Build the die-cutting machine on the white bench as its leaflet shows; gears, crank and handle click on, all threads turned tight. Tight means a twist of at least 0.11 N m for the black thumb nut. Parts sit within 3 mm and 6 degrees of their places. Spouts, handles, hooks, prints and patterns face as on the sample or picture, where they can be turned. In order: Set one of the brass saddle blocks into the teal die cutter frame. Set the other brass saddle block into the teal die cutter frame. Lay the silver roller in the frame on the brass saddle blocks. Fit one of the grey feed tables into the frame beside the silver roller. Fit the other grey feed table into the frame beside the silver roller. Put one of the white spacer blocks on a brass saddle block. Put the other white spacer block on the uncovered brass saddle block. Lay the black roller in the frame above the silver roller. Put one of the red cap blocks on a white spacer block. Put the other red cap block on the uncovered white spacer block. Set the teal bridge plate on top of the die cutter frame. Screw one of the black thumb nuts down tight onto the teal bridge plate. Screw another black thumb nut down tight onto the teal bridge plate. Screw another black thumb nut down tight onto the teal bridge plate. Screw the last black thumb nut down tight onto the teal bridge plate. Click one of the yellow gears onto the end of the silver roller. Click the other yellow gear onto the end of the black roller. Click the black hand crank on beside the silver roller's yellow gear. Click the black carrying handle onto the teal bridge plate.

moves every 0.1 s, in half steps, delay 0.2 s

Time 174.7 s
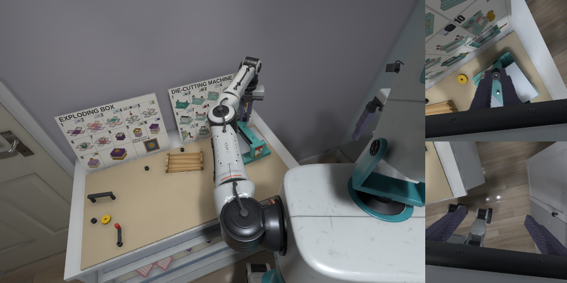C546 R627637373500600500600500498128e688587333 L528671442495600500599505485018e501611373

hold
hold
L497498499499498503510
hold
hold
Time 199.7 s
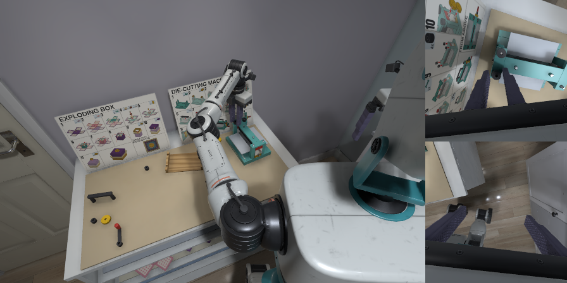C546 R627637373500600500600500498128e688586333 L517671437500600500571500429029e486617370

hold
hold
hold
hold
L498500501502508499500
L498500501502546499500
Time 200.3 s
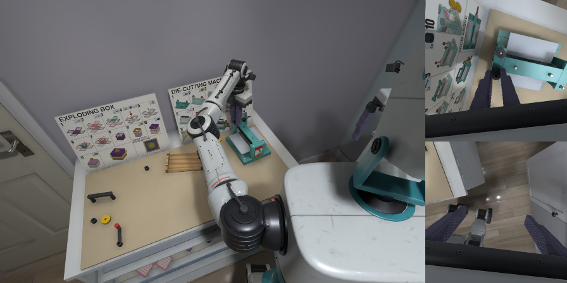C546 R627637373500600500600500498128e688586333 L517671437500600500570500429018e486617370

L498500501500588500500e498488501
L498500501501608502500
L498500501501610502500
L498500501500610500500
L498500501500610500500
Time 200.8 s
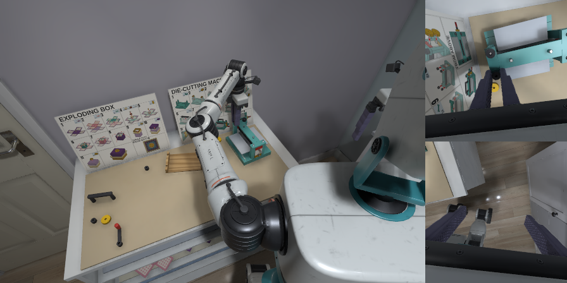C546 R627637373500600500600500498128e688586333 L517671437500600500523500403018e485616370

L498500501501610502500
L498500501501610502500e498490501
L498500501500610500500
L498500501500610500500
L499500503501610502500
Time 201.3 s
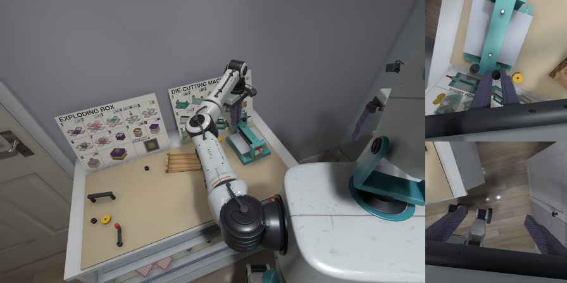C546 R627637373500600500600500498128e688586333 L517671437500600500428500431018e485615370

L499500503500610500500
L499500503500610500500e497492499
L499500503502610499500
L499500503502610499500
L499500503502612499500
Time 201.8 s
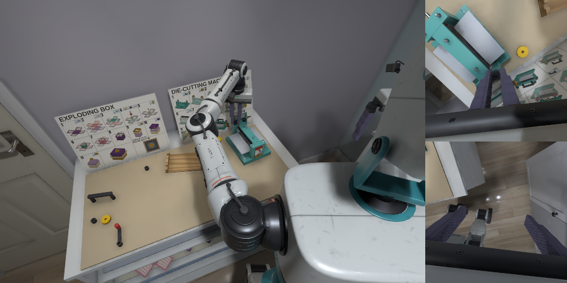C546 R627637373500600500600500498128e688586333 L517671437500600499404500528018e485614370

L499500503502612499500
L499500503500610500500e497496499
L499500503500610500500
L499500503500610500500
L498500501500610500500
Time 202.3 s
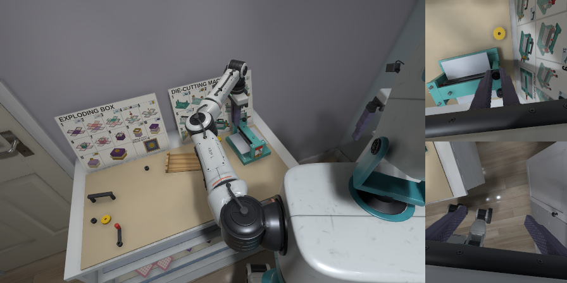C546 R627637373500600500600500498128e688586333 L517671437500600500476500597018e485614370

L498500501500610500500e496494500
L498500501500610500500
L498500501500610500500
L498500501500610500500
L498500501500610500500
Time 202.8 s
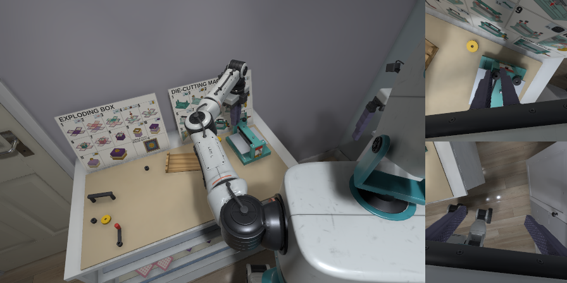C546 R627637373500600500600500498128e688586333 L517671437500600500571500570018e484613370

Re499500498 L498500501500610500500e497492499
L498500501500604500510
L498500501500564500500
L498500501500522500500
hold
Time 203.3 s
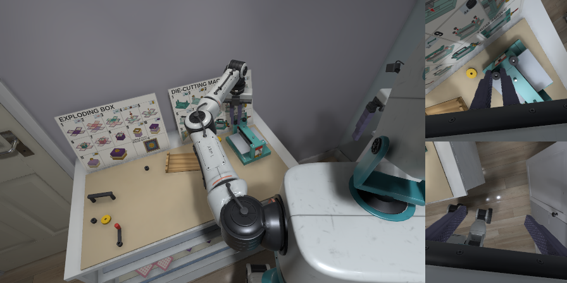C546 R627637373500600500600500498128e688586332 L517671437500600500597500475018e484612370

L502500499
hold
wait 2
L500500500500454500500
L500500500500408500500
L500500500500392500500
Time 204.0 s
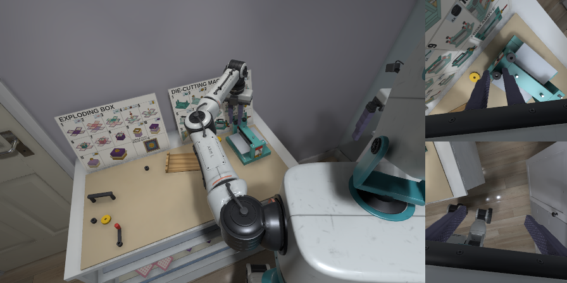C546 R627637373500600500600500498128e688586333 L517671437500600500594500466028e484612370

Re498500501 L500500500500390500500e500498500
L500500500500388500500
L500498500500388500500
L500500500500390500500
L500500500500390500500e501500502
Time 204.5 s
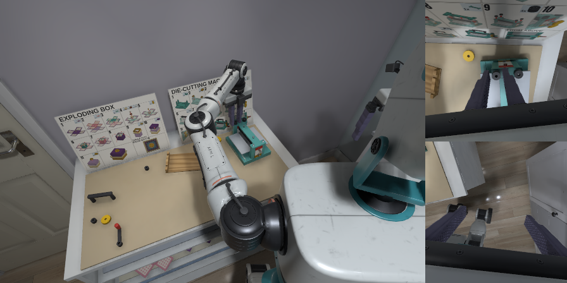C546 R627637373500600500600500498128e688586333 L517671437500600500581500558028e484613370

L500500500500390500500
L500500500500390500500
L500502500500390500500
L500500500500390500500e501500502
L502500499500390500500
